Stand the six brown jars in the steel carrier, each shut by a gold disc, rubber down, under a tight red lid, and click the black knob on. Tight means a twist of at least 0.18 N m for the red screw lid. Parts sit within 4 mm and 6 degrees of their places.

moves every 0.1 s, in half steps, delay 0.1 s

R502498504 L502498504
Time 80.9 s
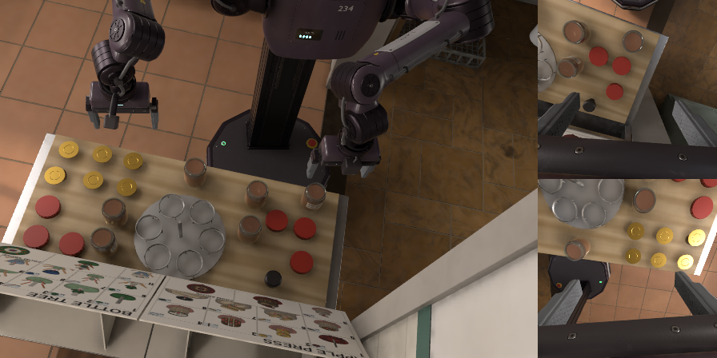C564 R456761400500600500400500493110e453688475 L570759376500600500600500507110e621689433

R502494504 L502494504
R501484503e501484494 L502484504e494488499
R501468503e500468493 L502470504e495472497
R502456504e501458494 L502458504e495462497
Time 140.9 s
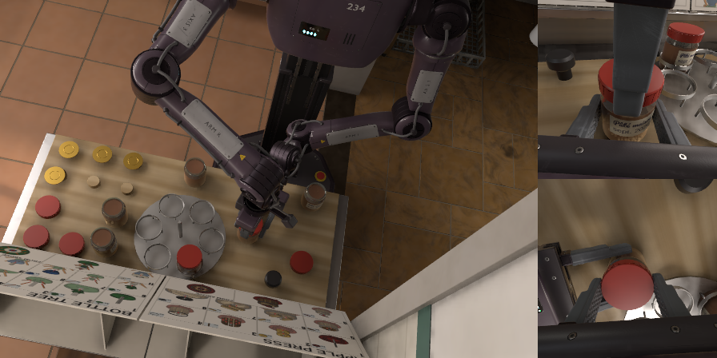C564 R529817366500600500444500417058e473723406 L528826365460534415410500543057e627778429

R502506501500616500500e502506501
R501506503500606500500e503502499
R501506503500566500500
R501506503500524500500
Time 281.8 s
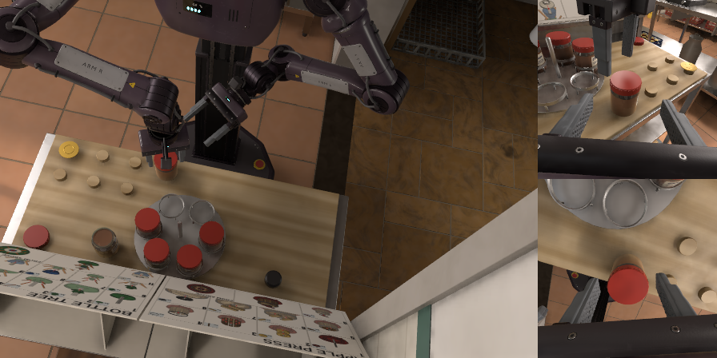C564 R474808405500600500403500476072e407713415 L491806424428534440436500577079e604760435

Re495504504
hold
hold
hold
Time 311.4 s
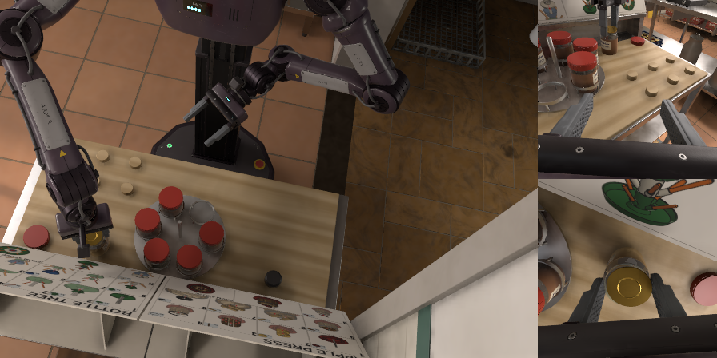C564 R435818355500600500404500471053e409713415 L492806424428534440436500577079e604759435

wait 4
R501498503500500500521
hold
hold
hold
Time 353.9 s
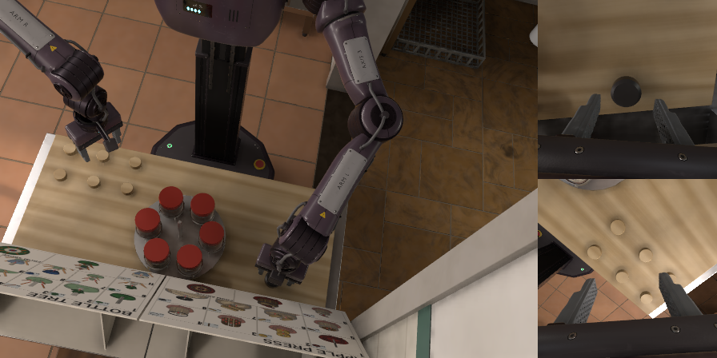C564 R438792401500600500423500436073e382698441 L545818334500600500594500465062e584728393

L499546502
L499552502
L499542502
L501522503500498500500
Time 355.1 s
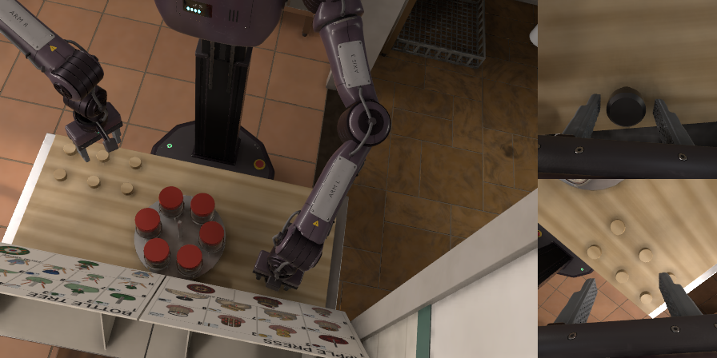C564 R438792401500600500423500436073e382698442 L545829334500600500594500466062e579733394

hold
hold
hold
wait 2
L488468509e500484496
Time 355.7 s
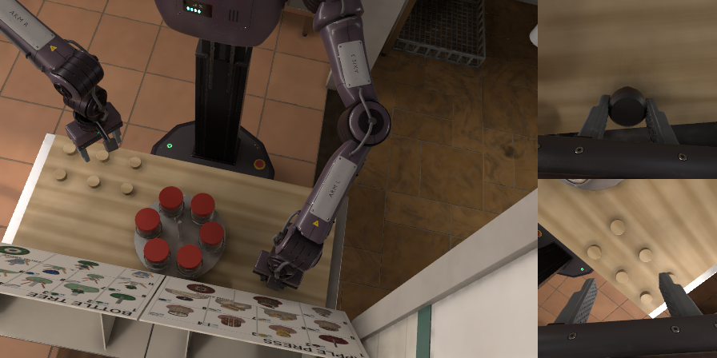C564 R438792401500600500423500436073e382698442 L545829334500600500594500466040e580733394

L471440517e505472492
L450434528e499468490
L431440539e486462484
L420444542e476458482
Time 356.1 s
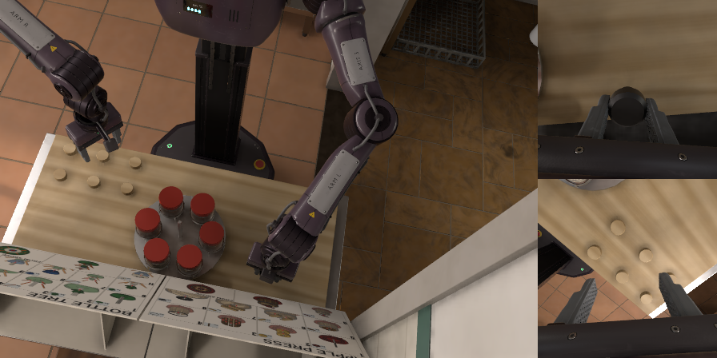C564 R438792401500600500423500436073e382698441 L538819337500600500594500466040e582728393

L419448544e466452479
L416452544e459446479
L416456544e451446481
L415458546e441444485
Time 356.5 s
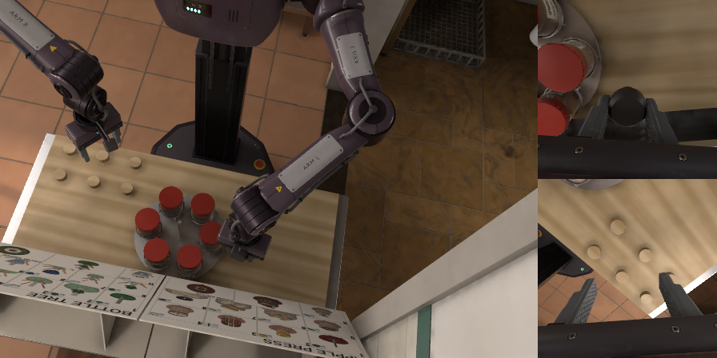C564 R438792401500600500423500436073e382698442 L520808346500600500594500466040e576717388

L415460546e435446488
L414464548e431446490
L416470549e427460497
L417476543e433480498
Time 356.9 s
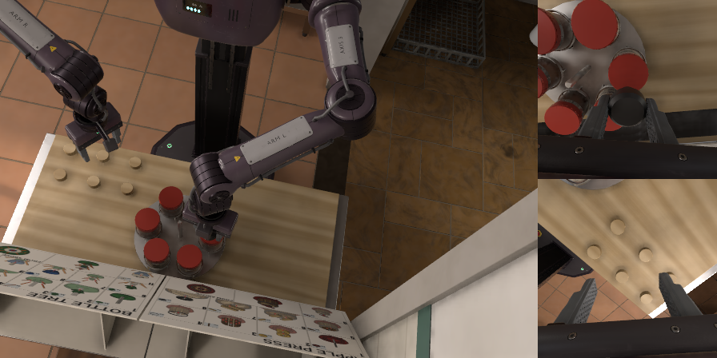C564 R438792401500600500423500436073e382698441 L501800355500600500594500466040e563705385

L426488539e438500501
L458494526
L489498510
hold
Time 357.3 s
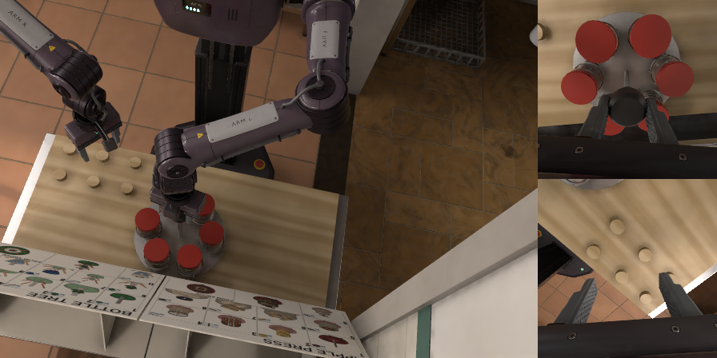C564 R438792401500600500423500436073e382698441 L485797363501600500594499466040e551703386

hold
hold
hold
L500508500
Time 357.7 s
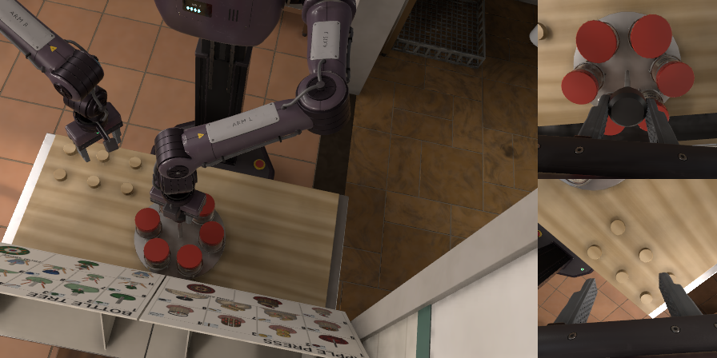C564 R438792401500600500423500436073e382698441 L486797362500600500594500466040e551703386

L500518496
L502520497
L503518499499500502500
L503516502
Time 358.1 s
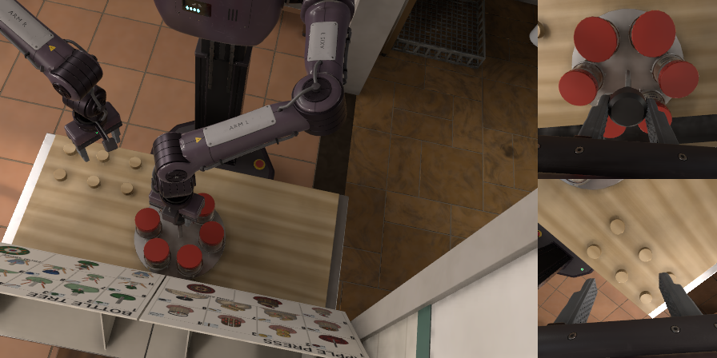C564 R438792401500600500423500436073e382698441 L485800362500600500594500466040e550705386

L503512502
L502506501
hold
L500500500
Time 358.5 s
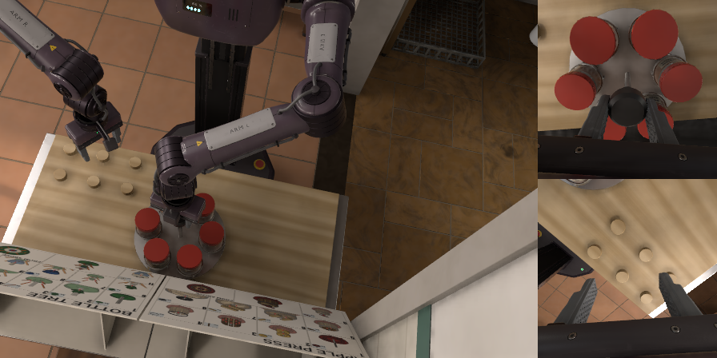C564 R438792401500600500423500436073e382698441 L486803362500600500594500465040e550706386

hold
L500500500
L500506500
L500516500
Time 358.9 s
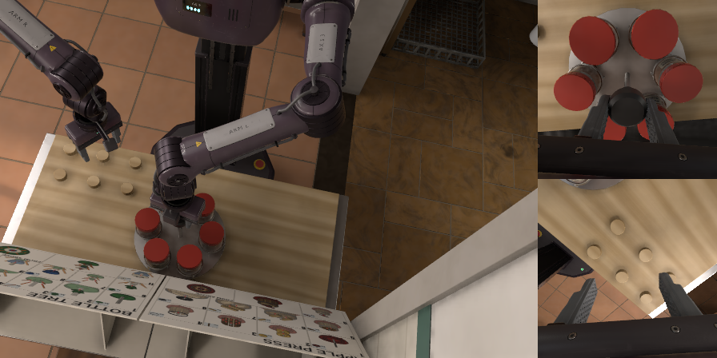C564 R438792401500600500423500436073e382698441 L485803362500600500594500465040e550707386

L500520500
L500518500
L500512500
L500510500
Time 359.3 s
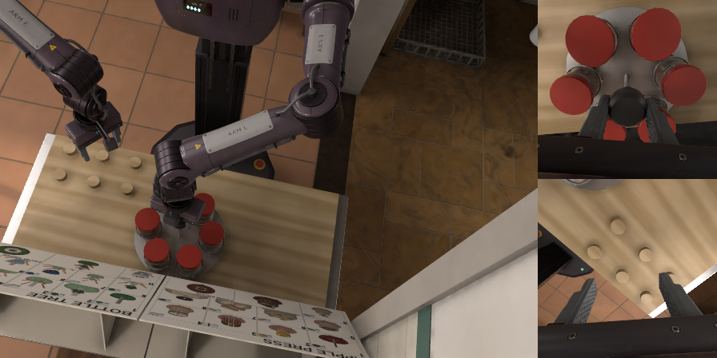C564 R438792401500600500423500436073e382698441 L486806362500600500594500465040e549708386

L500502500
L500494500
L500492500
hold
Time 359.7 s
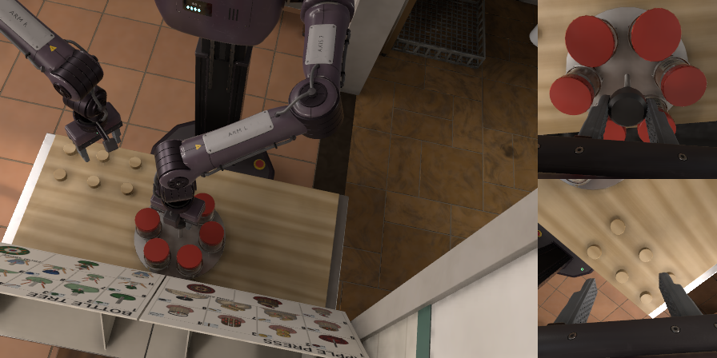C564 R438792401500600500423500436073e382698441 L486806362500600500594500465040e549708386

hold
hold
L500492500499500502521
hold
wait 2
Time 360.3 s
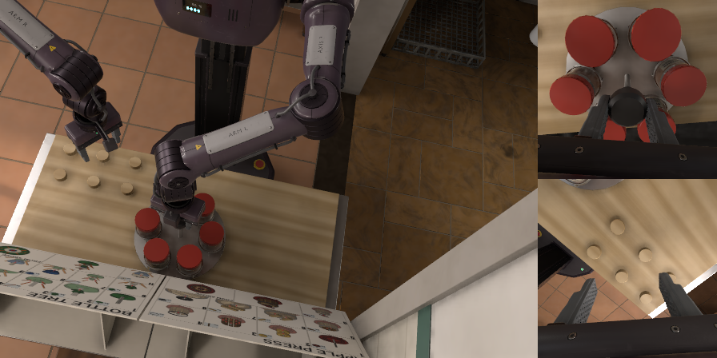C564 R438792401500600500423500436073e382698441 L486806362500600500594500465040e550708386

hold
hold
L503498502
hold
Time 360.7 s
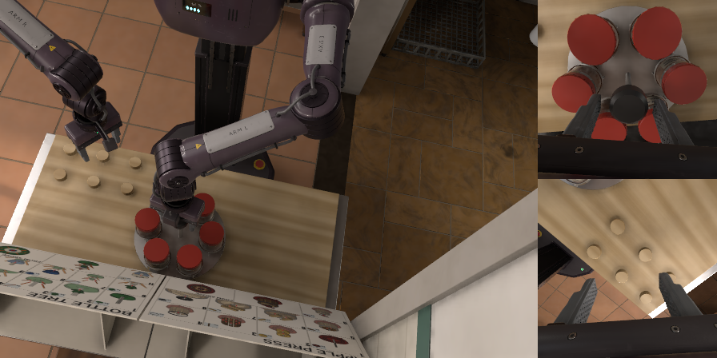C564 R438792401500600500423500436073e382698441 L485805362500600500594500465061e550708386

hold
hold
hold
L503500502
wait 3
L503470502
L506440506e507462500
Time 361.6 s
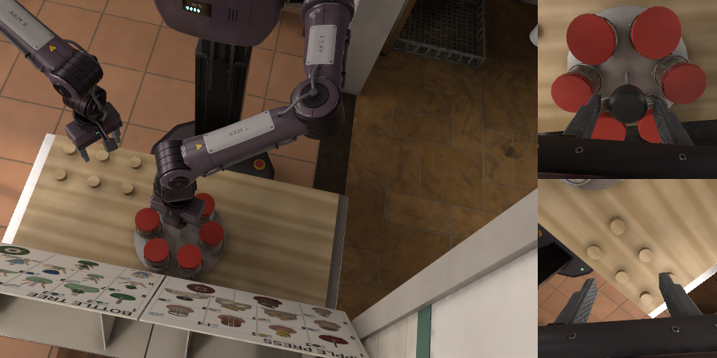C564 R438792401500600500423500436073e382698441 L485805362500600500594500465061e550708386

L521428523e523444500
L541432544e546442502
L558440562e565452505
L566450572e566452511
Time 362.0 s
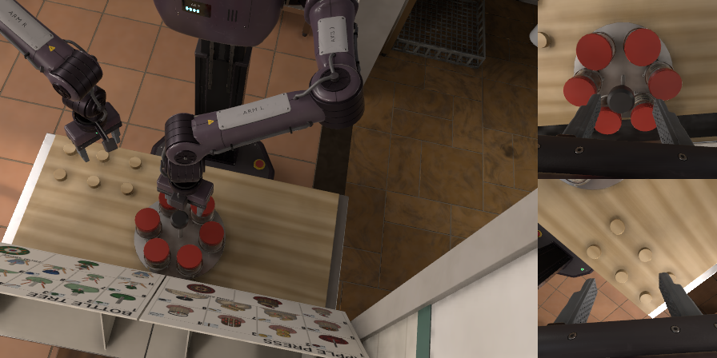C564 R438792401500600500423500436073e382698441 L491790368500600499594500465061e557697386

L570460574e566458515
L564470571e563472516
L540484546e537492509
hold
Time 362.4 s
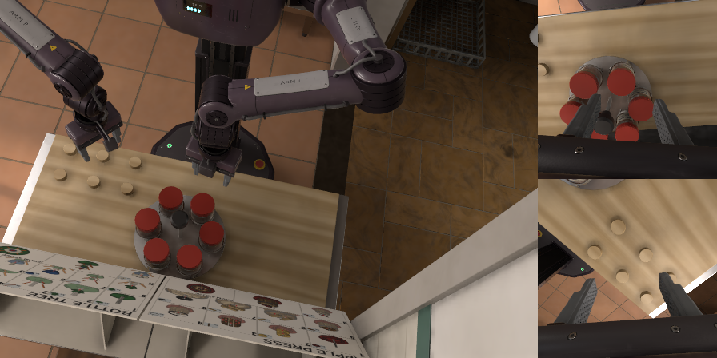C564 R438792401500600500423500436073e382698441 L504782383499600499594500465061e573688389

hold
hold
hold
hold
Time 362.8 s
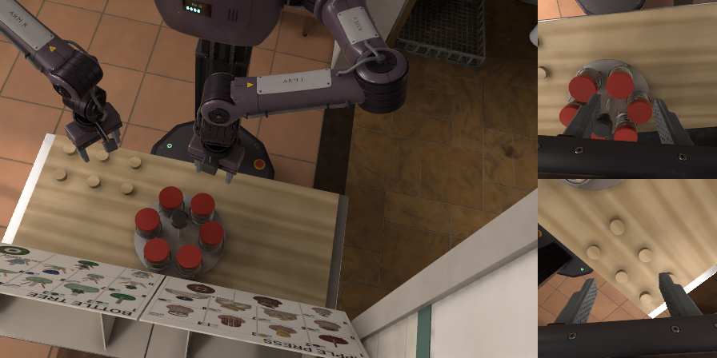C564 R438792400500600500423500436073e382698441 L504782383500600500594500465061e574688389

hold
hold
hold
hold
hold
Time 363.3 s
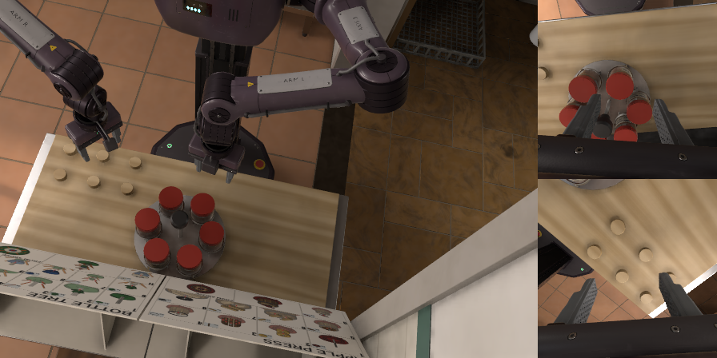C564 R438792401500600500423500436073e382698441 L505782383500600500594500465061e574688389

hold
hold
hold
hold
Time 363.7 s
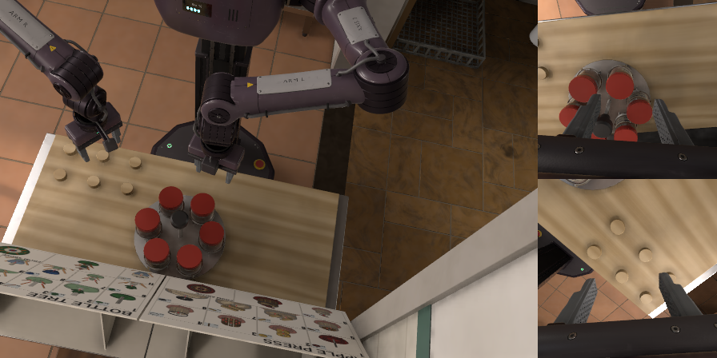C564 R438792401500600500423500436073e382698441 L505782383500600500594500465061e574688389

hold
hold
hold
hold
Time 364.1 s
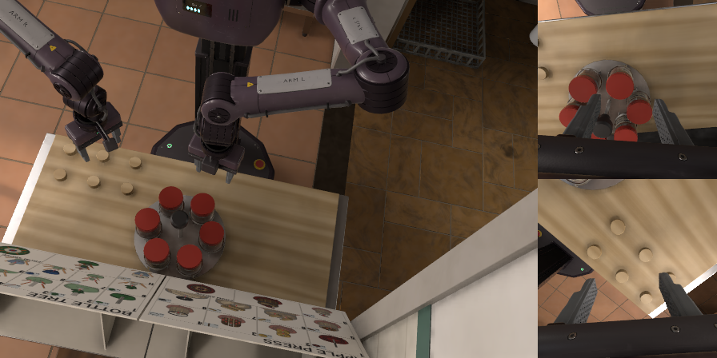C564 R438792401500600500423500436073e382698441 L505782383500600500594500465061e574688389

done
